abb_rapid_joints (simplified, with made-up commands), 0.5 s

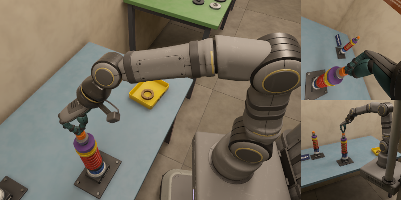R joints 17 6 16 102 19 38 -33, 521 34 339, 0 1 -100, 94 33 0, 0, tips 13 35 104, 19 41 105, 5 41 105. Torso joints 534. Base. Camera 320 298 852, 4 -60 -80, -99 -11 4
MoveAbsJ [17.2,6.1,15.7,102.5,19.1,38.3,-33.0], v10, fine, tool0;
g_MoveTo 0.0;
Set_thumb [12.6,35.5,104.1];
Set_index [19.5,41.3,105.3];
Set_middle [4.9,41.2,104.6];
Set_torso [534.2];
Set_base [0.0,0.0,0.0];

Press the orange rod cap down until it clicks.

MoveAbsJ [17.3,7.0,15.8,103.8,19.6,36.2,-34.0], v20, fine, tool0;
Set_thumb [15.0,50.5,97.9];
Set_index [18.0,33.3,102.2];
Set_middle [4.0,34.3,101.6];
